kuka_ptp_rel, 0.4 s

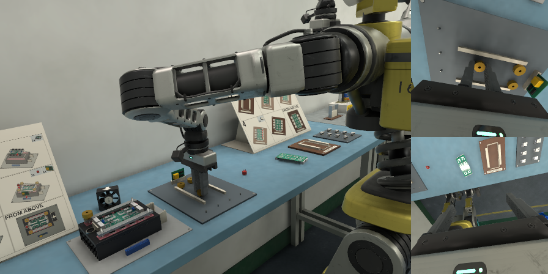R joints -5 120 33 123 -51 93 -136, 298 -286 362, 0 0 -100, 0 -100 0, 110. L joints 83 47 -110 105 78 -67 -29, 408 200 28, 0 -1 -100, 100 -2 0, 23. Torso joints 431. Base. Camera -232 709 428, 73 -62 -28, -66 -75 -7

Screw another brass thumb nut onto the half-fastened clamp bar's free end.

R: PTP_REL {A1 -0.27, A2 -0.37, A3 -0.39, A4 0.79, A5 -0.66, A6 -0.67, A7 0.34}
L: PTP_REL {A1 3.97, A2 2.63, A3 1.55, A4 2.86, A5 3.23, A6 -3.60, A7 8.02}
L: GRIP(11.0)
SET_torso({t1 5.6})
